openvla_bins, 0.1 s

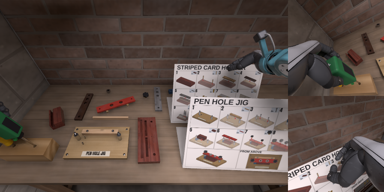R 332 -116 499, -45 12 88, 77 -45 46, 7, tips 17 31 107, 18 63 108, 6 43 74. L -439 76 390, 8 65 76, 39 68 -62, 34, tips 5 -20 123, 28 -67 125, 7 -71 125. Base. Head 0 45. Camera 1443, 0 -71 -70

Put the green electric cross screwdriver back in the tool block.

128 128 128 128 128 128 20 128 128 128 128 128 128 128 128 128 128 128 128 128 128 128 51 128 128 128 128 128 128 128 128 128 128 128 128 128 128
